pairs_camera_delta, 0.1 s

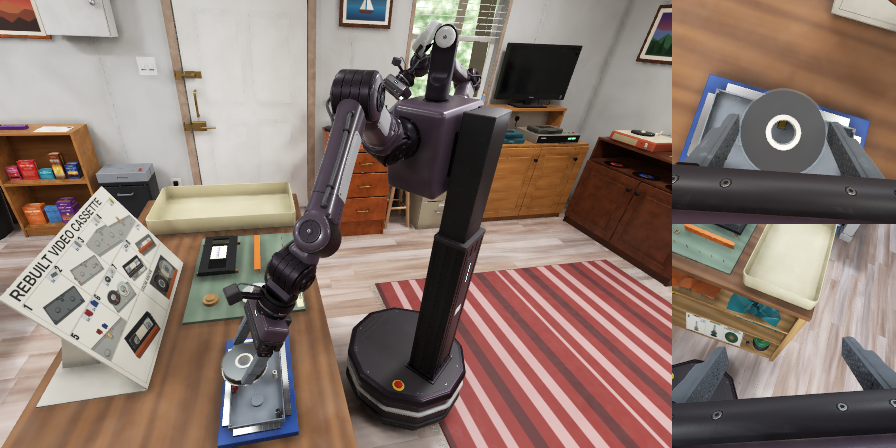R 151 -428 1259, -71 67 19, -49 -68 55, 110. L -176 256 654, -48 84 26, -40 -47 79, 85. Base. Camera 642, 4 -86 -50

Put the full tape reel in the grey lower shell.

R: position x=+0 y=+0 z=+0 rotation rx=+0.0 ry=+0.0 rz=+0.1 | L: position x=+19 y=+20 z=-22 rotation rx=-0.3 ry=-0.1 rz=-0.1 grip=-10 | base forward=+0 left=+0 turn_left=+0.0
